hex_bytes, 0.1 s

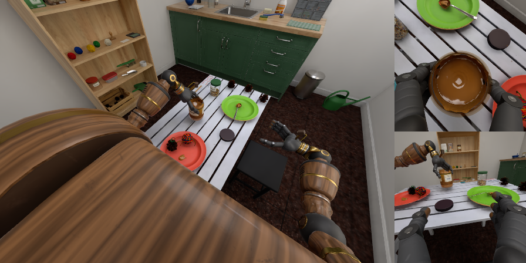R 378 565 412, -75 7 65, 66 0 75, 120, tips 0 -70 145, 23 68 147, 0 68 147, -23 68 147. L -5 554 602, 57 82 5, 10 -1 -99, 87, tips 0 52 145, 23 -47 147, 0 -52 146, -23 -51 147. Camera 673, 0 80 59, 100 0 0

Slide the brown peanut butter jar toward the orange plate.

8007FE7FD7FF8008000AC8008008008008008008008008008008008007667B17DC7FF8008016DB800800800800800800800800800800800800
